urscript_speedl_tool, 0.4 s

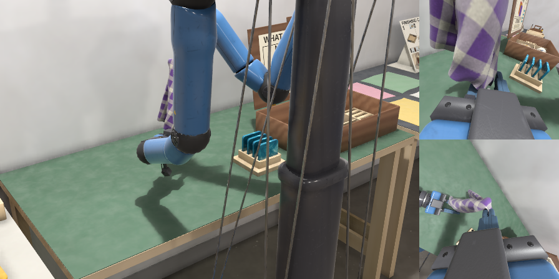R -101 469 1648, -34 82 47, -9 -52 85, 2. L -99 744 1610, 43 21 88, 90 0 -44, 29. Base. Camera 1678, 0 42 91, 100 1 0

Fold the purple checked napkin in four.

speedl(in_tool([0.000, 0.000, 0.000, 0.00, 0.00, 0.00]), a=5) # right
rq_move(247) # right
speedl(in_tool([0.000, 0.000, 0.005, 0.00, 0.00, 0.00]), a=5) # left
rq_move(208) # left
set_base([0.000, 0.000, 0.000])
